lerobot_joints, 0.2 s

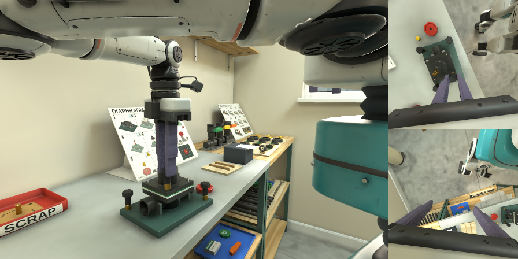R joints 133 65 -98 121 -58 107 -121, 322 -280 1150, 0 0 -100, 0 100 0, 128. L joints 84 64 -83 122 88 -92 157, 379 269 953, 0 0 -100, -99 -17 0, 24. Torso joints 390. Base. Camera -71 461 1113, 85 -51 -13, -51 -86 0
{"right_j1.pos": 132.6, "right_j2.pos": 65.3, "right_j3.pos": -98.2, "right_j4.pos": 120.7, "right_j5.pos": -58.4, "right_j6.pos": 106.7, "right_j7.pos": -121.1, "right_grip.pos": 100, "left_j1.pos": 83.8, "left_j2.pos": 64.4, "left_j3.pos": -83.4, "left_j4.pos": 122.3, "left_j5.pos": 88.1, "left_j6.pos": -92.1, "left_j7.pos": 157.2, "left_grip.pos": 19, "t1.pos": 389.6, "forward.pos": 0.0, "left.pos": 0.0, "turn_left.pos": 0.0}

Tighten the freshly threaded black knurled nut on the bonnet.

{"right_j1.pos": 132.6, "right_j2.pos": 65.3, "right_j3.pos": -98.2, "right_j4.pos": 120.7, "right_j5.pos": -58.4, "right_j6.pos": 106.7, "right_j7.pos": -121.1, "right_grip.pos": 100, "left_j1.pos": 83.2, "left_j2.pos": 64.5, "left_j3.pos": -82.6, "left_j4.pos": 122.3, "left_j5.pos": 88.1, "left_j6.pos": -92.3, "left_j7.pos": 132.1, "left_grip.pos": 12, "t1.pos": 389.5, "forward.pos": 0.1, "left.pos": 0.0, "turn_left.pos": 0.0}
